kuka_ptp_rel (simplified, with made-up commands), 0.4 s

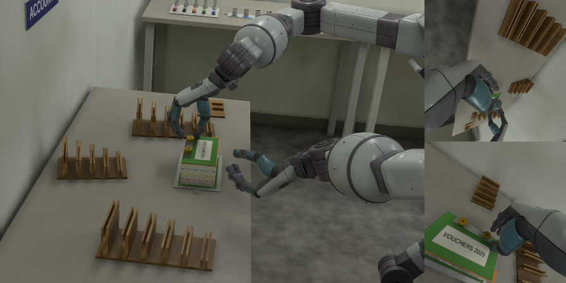R joints 116 43 -96 106 50 -67 72, 794 -117 95, 0 1 -100, 100 1 0, 26, tips 22 35 153, 33 81 155, 9 81 155. L joints 127 68 -126 136 1 -37 -103, 654 163 151, 80 -59 12, -18 -5 98, 22, tips 21 -37 153, 30 -80 155, 6 -79 155. Torso joints 406. Base. Camera 710 1672 907, 1 -91 -42, -100 -5 8

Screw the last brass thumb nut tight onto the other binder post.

R: PTP_REL {A1 0.45, A2 -0.99, A3 -0.59, A4 -1.16, A5 4.91, A6 8.50, A7 -14.03}
R: GRIP(26.0)
R: SET_index({index_x 0.1, index_y 0.9, index_z 0.2})
L: PTP_REL {A1 -0.01, A2 -0.12, A3 0.01, A4 0.03, A5 0.03, A6 -0.15, A7 0.01}
